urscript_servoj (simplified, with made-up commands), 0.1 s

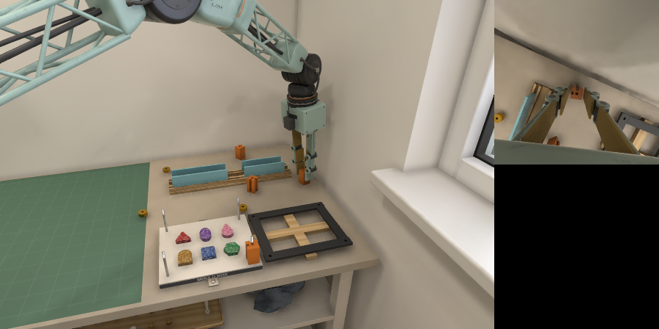R joints 4 67 55 -2 52 17, 1096 -86 851, 9 -4 -99, -34 -94 0, 39. Torso joints 167. Base. Camera 263 -578 1404, 65 58 -48, 66 -75 -3
servoj([0.0708, 1.1761, 0.9651, -0.0386, 0.9041, 0.3011])
rq_move(198)
set_torso([0.167])
set_base([0.000, 0.000, 0.0000])

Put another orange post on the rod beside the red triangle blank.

servoj([0.0708, 1.1766, 0.9635, -0.0386, 0.9056, 0.3009])
rq_move(255)
set_base([0.000, 0.000, 0.0003])
